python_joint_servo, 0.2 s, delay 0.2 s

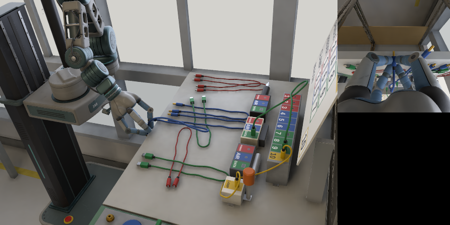R joints -53 126 19 142 -36 5 -110, 434 -85 879, 61 0 -79, 56 71 43, 11, tips 0 -16 156, 18 0 157, 0 14 154, -13 0 155. Torso joints 582. Base. Camera 953 -899 1634, -37 72 -59, 92 38 -12
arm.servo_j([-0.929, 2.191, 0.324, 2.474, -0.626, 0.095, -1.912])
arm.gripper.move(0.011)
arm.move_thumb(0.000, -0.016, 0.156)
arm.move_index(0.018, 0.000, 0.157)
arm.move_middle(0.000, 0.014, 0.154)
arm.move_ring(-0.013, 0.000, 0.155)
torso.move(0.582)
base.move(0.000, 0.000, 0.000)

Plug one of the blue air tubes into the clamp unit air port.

arm.servo_j([-0.914, 2.098, 0.191, 2.429, -0.607, 0.208, -1.749])
arm.gripper.move(0.000)
arm.move_thumb(0.000, 0.001, 0.146)
arm.move_index(-0.011, 0.000, 0.139)
arm.move_middle(0.000, -0.008, 0.141)
arm.move_ring(0.010, 0.000, 0.140)
